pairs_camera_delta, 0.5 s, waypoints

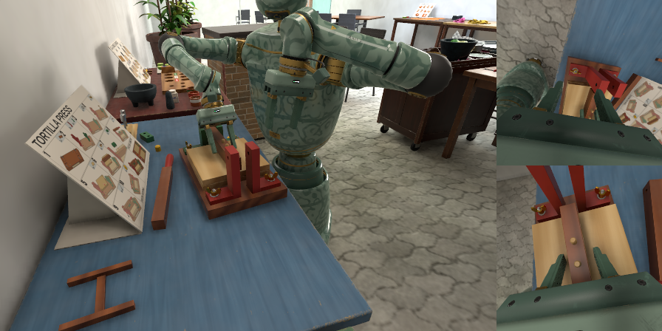R -73 -54 855, 25 97 -4, -92 22 -32, 52. L 82 -104 701, -15 89 44, -91 5 -41, 60. Base. Camera 483, -3 -86 -51

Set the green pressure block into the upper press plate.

R: position x=-45 y=-57 z=+1 rotation rx=+2.4 ry=+12.8 rz=+8.3 | L: position x=+0 y=+0 z=+0 | base forward=+0 left=+0 turn_left=+0.0
